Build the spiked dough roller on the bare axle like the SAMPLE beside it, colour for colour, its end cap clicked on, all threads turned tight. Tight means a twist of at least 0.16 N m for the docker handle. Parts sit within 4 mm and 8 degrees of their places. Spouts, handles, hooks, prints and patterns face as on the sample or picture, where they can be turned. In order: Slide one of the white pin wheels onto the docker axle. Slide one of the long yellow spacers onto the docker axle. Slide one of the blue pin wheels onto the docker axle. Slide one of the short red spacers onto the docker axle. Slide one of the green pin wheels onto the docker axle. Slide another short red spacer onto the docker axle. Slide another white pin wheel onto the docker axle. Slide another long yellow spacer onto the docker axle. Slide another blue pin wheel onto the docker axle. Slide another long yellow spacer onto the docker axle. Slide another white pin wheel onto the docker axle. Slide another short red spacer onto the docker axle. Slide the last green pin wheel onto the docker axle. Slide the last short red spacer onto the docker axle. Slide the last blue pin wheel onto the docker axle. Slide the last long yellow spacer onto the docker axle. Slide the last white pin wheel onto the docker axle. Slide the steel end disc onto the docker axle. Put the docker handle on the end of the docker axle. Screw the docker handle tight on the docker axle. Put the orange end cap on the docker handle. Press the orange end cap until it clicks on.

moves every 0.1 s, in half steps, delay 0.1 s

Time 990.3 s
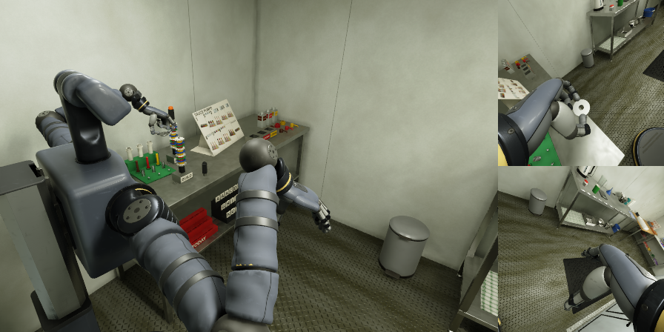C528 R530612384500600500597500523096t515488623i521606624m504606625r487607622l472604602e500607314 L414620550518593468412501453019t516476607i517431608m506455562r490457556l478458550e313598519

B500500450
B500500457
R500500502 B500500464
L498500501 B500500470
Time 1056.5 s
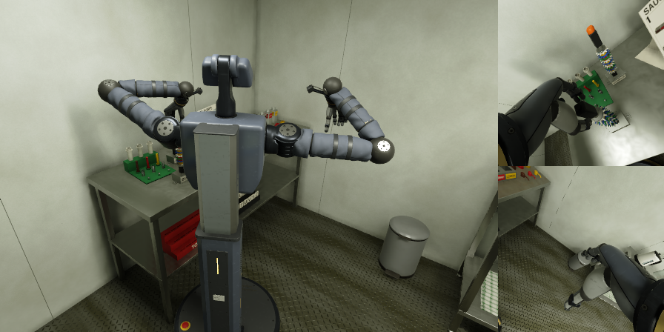C528 R596612564500600500559500581096t515488623i521606624m504606625r487607622l472604602e619607488 L412627604500600500579500439043t515482624i524425625m507424625r490460566l478461559e359575555

Lt500489500i500512500m500511500
Lt500489500i500512500m500511500
Lt500489500i500508500m500511500
Lt500502500m500505500
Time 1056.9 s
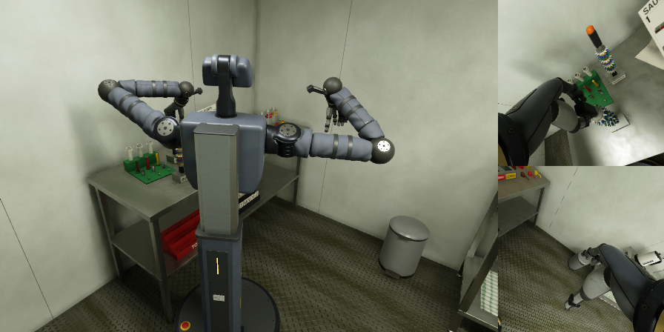C528 R596612564500600500559500581096t515488623i521606624m504606625r487607622l472604602e619607488 L412627604500600500579500439026t515474624i524434626m507433625r490460566l478461559e359575555

Lt500495499i499504499m499502499
Lt502478493i498512496m499508496r500499498l501499498
Lt504463484i497518493m499514492r500500497
Lt505459480i497521492m499518491l501500497
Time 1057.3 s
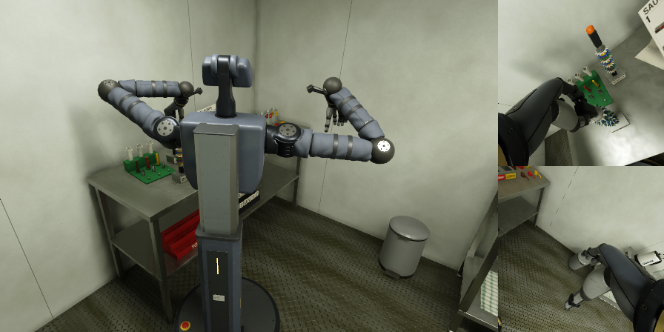C528 R596612564500600500559500581096t515488623i521606624m504606625r487607622l472604602e619607488 L412627604500600500579500439022t515473624i523436625m506436625r490460565l479461559e359575555

Li497522492r500500497l500500498
L500500500500502500500t505461481m499519491r500500497l500500498
L500500500500520500500t504463483i498522492m500518492r500500497l500500498
L500500500500544500500t504466485i498520492m500516493r500500497l501499498
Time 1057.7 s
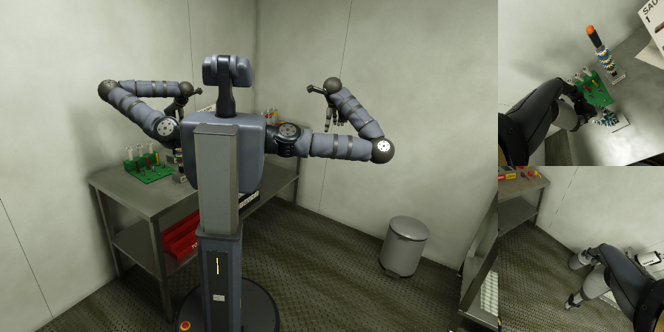C528 R596612564500600500559500581096t515488623i521606624m504606625r487607622l472604602e619607488 L412627604500600500578500438020t515471624i523436626m506436624r490460562l479460556e359575555

L498500500500572500500t503470488i498518494m499514494l501499498e455554443
L498502500500592500500t502473490i498515495m498513495r500499497l500499498
L499502498500602500500t502476491i499514495m499511495l500500498
L499502498500604500500t502477492i498513496m500510496l500500498
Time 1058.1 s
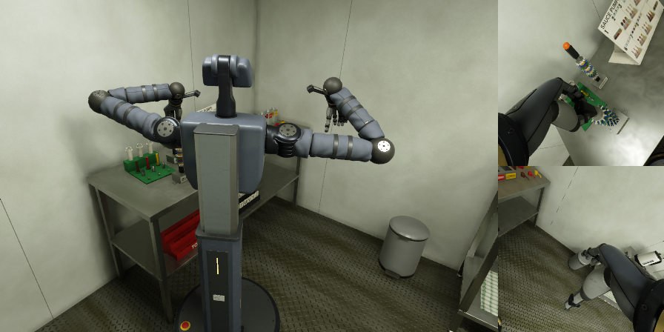C528 R596612564500600500559500581096t515488623i521606624m504606625r487607622l472604602e619607488 L412627604500600500539500408020t515471624i523436626m506436625r490460559l479459553e350587544

L500502500500602498500t502478493r500499498l500499498
L500502502500600498500t502476492i498513496m500511496
L500502502500600500500t502474491i498514495r499499499
L500502500500600500500t502472490i498515495m499512495r499498500
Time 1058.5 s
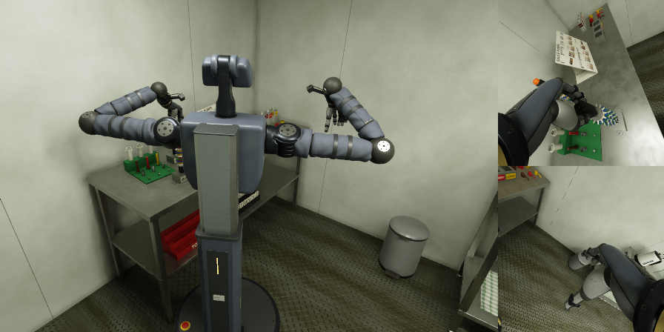C528 R596612564500600500559500581096t515488623i521606624m504606625r487607622l472604602e619607488 L412627604499600500462500407021t515472624i523436626m506436625r490458556l478459551e345603531

L500502500499602498500
L500502502498602500500t502472489r500499500
L500502502500590500500e513452538
L500500500499574498500
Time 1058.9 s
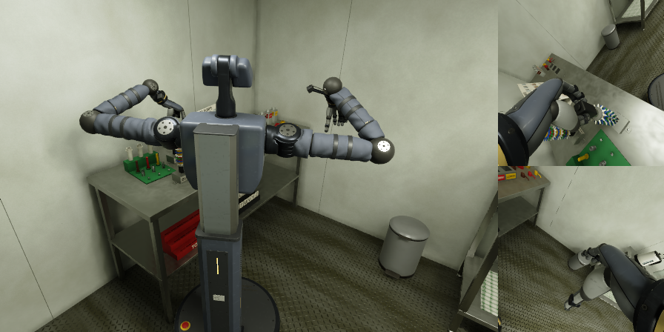C528 R596612564500600500559500581096t515488623i521606624m504606625r487607622l472604602e619607488 L412628604499600500409500460020t515472624i523436625m506437625r490457556l478458551e346600535

L498500500498558500500t503471489i498516495m500513495
L500502500500546500500
L500500500500540500500
L498500500500540502500t502473490i498515495m499512495
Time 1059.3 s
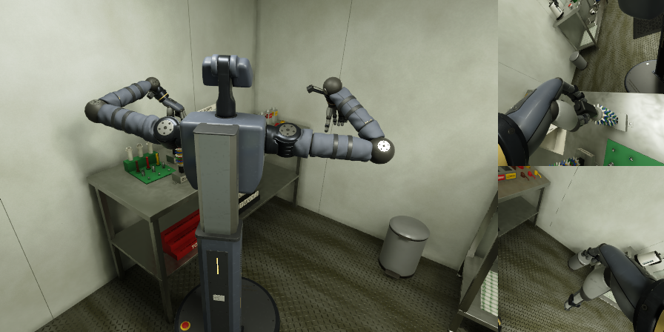C528 R596612564500600500559500581096t515488623i521606624m504606625r487607622l472604602e619607488 L412628604501600500400500505020t515472624i523436626m507436625r490457556l478458551e349592542

L500502500500540502500e514490533
L500502500500538500500t502475491i498514495m499511495
L500502500500538500500
L498502501500540500500
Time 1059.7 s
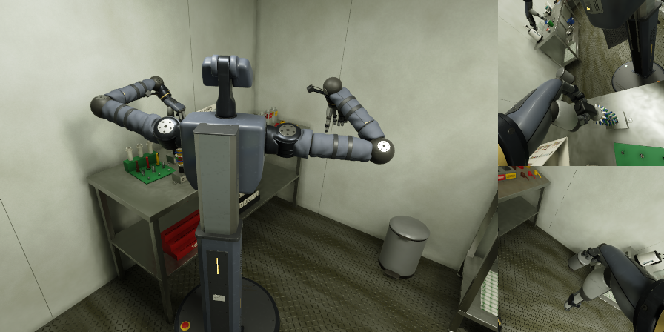C528 R596612564500600500559500581096t515488623i521606624m504606625r487607622l472604602e619607488 L412628604500600500406500535020t515472624i523436626m506437625r490457556l478458551e352590549

L498502501500540500500t501474491
L500502500500540502500t500473490i498516495
L500502500500540502500t499472489i498517494m500511496
L498502500500540500500t498472489
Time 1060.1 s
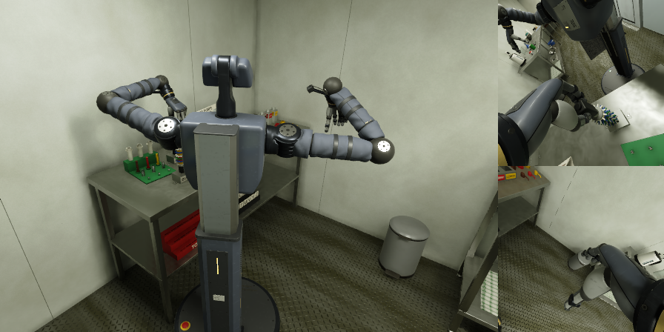C528 R596612564500600500559500581096t515488623i521606624m504606625r487607622l472604602e619607488 L413628604500600500421500561020t518472624i523435626m506438624r490457556l478458551e356587556

L498502500500540500500t496472489m500509496e520484526
L498502500500540500500t495473490
L498502501500534500500
L498502501500522502500
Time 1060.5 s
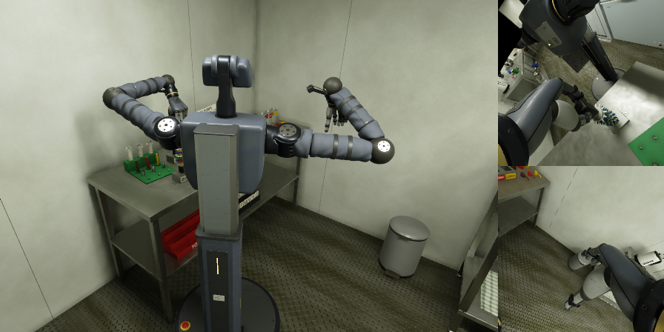C528 R596612564500600500559500581096t515488623i521606624m504606625r487607622l472604602e619607488 L413628604501600500442501582020t520471624i523435626m507439624r490457556l478458551e360584561

L498502500501516502500t493474490m499508497
L498502500502516500500e507486504
L498502500500514500500t490473490
L498500500500496500500e496508499
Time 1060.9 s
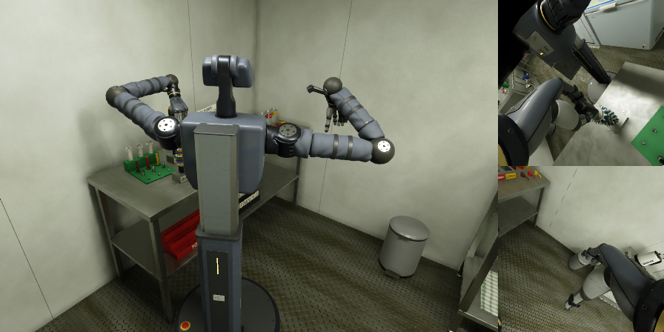C528 R596612564500600500559500581096t515488623i521606624m504606625r487607622l472604602e619607488 L413628604500600500454500589020t522471624i522434626m506439624r490457556l478458551e362583563

Lt488473490
hold
hold
Lt488473489i500518494
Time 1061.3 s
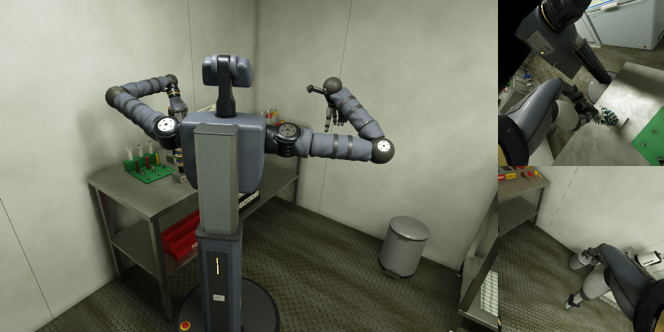C528 R596612564500600500559500581096t515488623i521606624m504606625r487607622l472604602e619607488 L413628604500600500452500588020t520472624i522434626m506439624r490457556l478458551e361584563

Lt495484495i500511497m500504498
Lt498497500i500502500m500501500
Lt500501500i499499500m500499500
Lt499502500i499498500m500497500
Lt499503500i500497500m500496500
Lt498506500i500494500m500492500r500501501l500501501
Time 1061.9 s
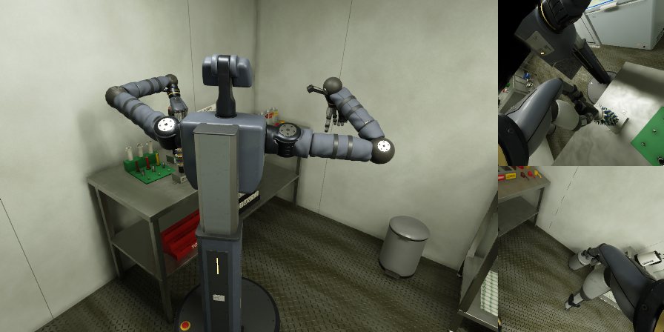C528 R596612564500600500559500581096t515488623i521606624m504606625r487607622l472604602e619607488 L412628604500600500452500588025t521474625i521432626m506437625r490457556l478458551e361584563

Lt496511500i501488499m500487501r500500503
Lt496508500i501491499r500501504l500502505
Lt496505499i502496499r500501503
Lt497501500i501501500m501497500r500503504
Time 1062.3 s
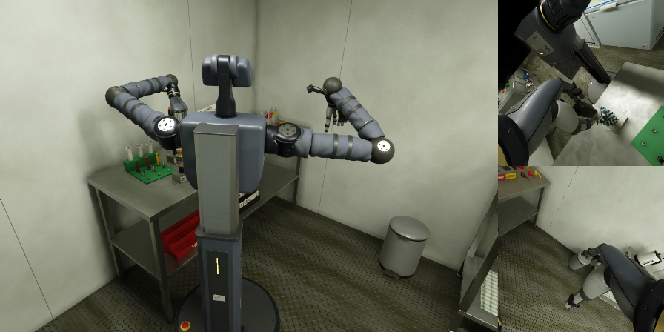C528 R596612564500600500559500581096t515488623i521606624m504606625r487607622l472604602e619607488 L412628604500600500453500588046t517483625i522421625m506424625r490458559l478460554e361584563

Lr500502504l501501503
Ll501501503
Lr500500502
Lr500500502
Lr500500502l500499501
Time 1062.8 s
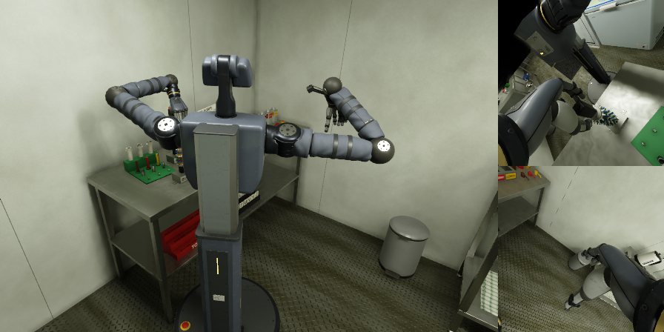C528 R596612564500600500559500581096t515488623i521606624m504606625r487607622l472604602e619607488 L412628604500600500453500588046t515484625i523423626m507422625r490460564l479462558e361584563

hold
hold
L500500500500484500500t500504500i500496500m500496500
L502500500500468500500
L500498500500458500500
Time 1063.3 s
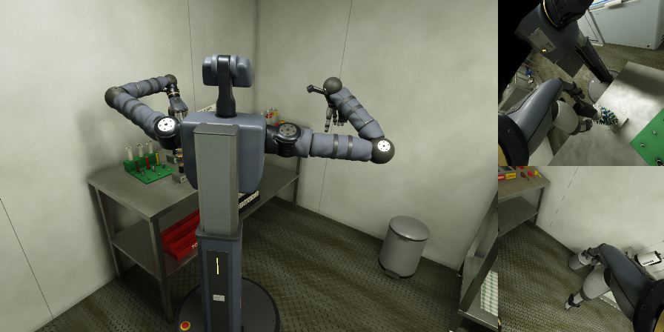C528 R596612564500600500559500581096t515488623i521606624m504606625r487607622l472604602e619607488 L413628604500600500445500584050t515485625i523421626m507421625r490460566l478461559e361584563

L500496498500448500500
L500498498500444500500e475510461
L500498500500444500500
L502492500500444500500
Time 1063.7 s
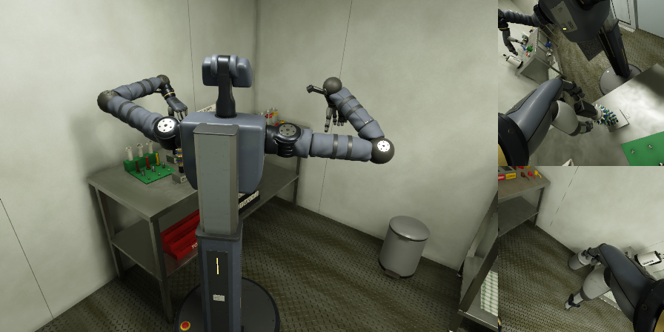C528 R596612564500600500559500581096t515488623i521606624m504606625r487607622l472604602e619607488 L413627604500600500417500556054t515487625i523419626m507419625r490460566l478461559e356586556

L500484498500444500500
L500474500500444500500
L500466500500444500500
L500462500500444500500
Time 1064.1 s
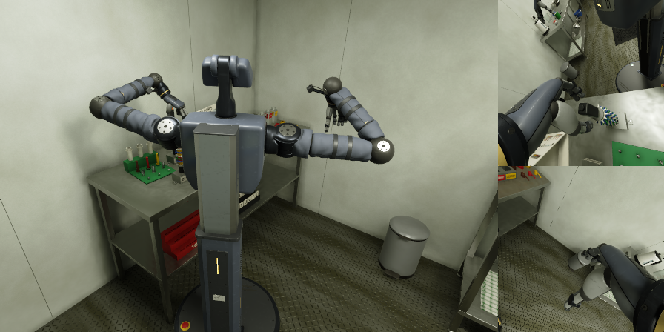C528 R596612564500600500559500581096t515488623i521606624m504606625r487607622l472604602e619607488 L413623604500600500401500516054t515487625i523419626m507419625r490460566l478461559e351590547

L498464500500444500500
L497470497500444500500
L493476496500444500500
L488478497500444500500
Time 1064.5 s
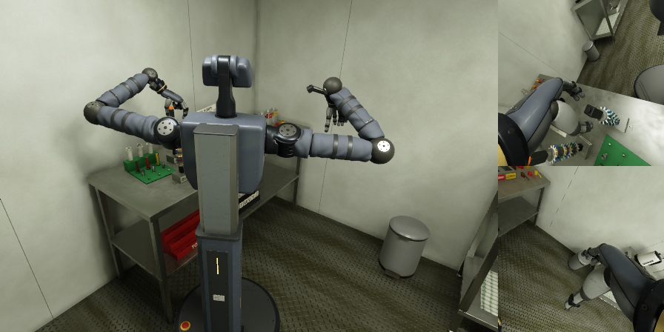C528 R596612564500600500559500581096t515488623i521606624m504606625r487607622l472604602e619607488 L412616604500600500404499473054t515487625i523419626m507419625r490460566l478461559e348594540

L486480497500444500500
L488480497500444500500
L488482497500444500500
L486482497500444500500
